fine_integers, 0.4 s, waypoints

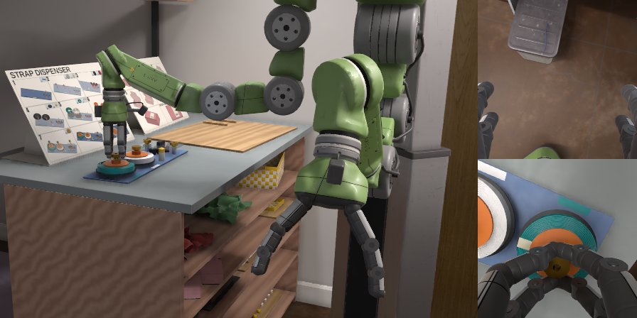R 472 -448 67, -1 1 -100, 31 95 1, 0, tips 19 -3 145, 18 4 145, -18 4 145, -18 -4 145. L 425 541 133, 30 30 -91, 82 -57 8, 126, tips 18 74 147, 18 -74 147, -18 -74 147, -18 74 147. Base. Camera 792 1107 449, -40 -89 -24, -91 40 3
47194,-44811,6709,-4966,-30954,-102,0,1936,-345,14521,1842,381,14487,-1842,385,14537,-1842,-429,14484,42513,54079,13299,-26073,-13853,-6227,12610,1842,7399,14658,1842,-7407,14654,-1842,-7407,14654,-1842,7406,14654,0,0,0

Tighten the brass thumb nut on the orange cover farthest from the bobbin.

47254,-44896,6768,-17445,-26101,-31,0,1887,233,14255,1842,-466,14038,-1842,-710,14066,-1842,545,14024,42517,54087,13292,-26071,-13851,-6221,12610,1842,7401,14657,1842,-7407,14654,-1842,-7407,14654,-1842,7409,14653,0,5,3
